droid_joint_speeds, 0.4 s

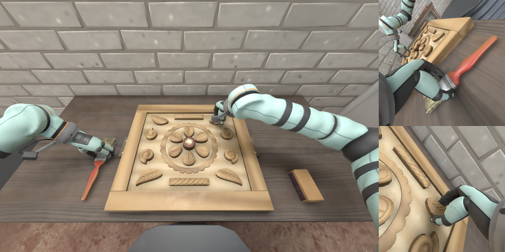R joints 70 53 -55 114 73 -96 92, 542 -117 34, 0 0 -100, 99 17 0, 30, tips 13 16 105, 17 58 105, 3 59 105. L joints 22 77 -12 114 136 -89 -37, 394 301 12, 0 0 -100, 4 100 0, 35, tips 13 -13 104, 17 -60 105, 3 -60 105. Torso joints 182. Base. Head 0 40. Camera 183 1 452, 62 0 -79, 0 -100 0

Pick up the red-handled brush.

[0.00, 0.01, 0.00, 0.00, 0.01, 0.00, 0.00, 0.81, -0.001, -0.027, 0.006, 0.001, 0.017, 0.005, 0.001, 0.008, 0.001, 0.03, 0.03, 0.01, 0.00, 0.05, -0.01, 0.02, 0.75, 0.000, 0.000, 0.000, 0.000, 0.000, 0.000, 0.000, 0.000, 0.000, 0.000, 0.000, 0.000, 0.000, 0.00, 0.00]
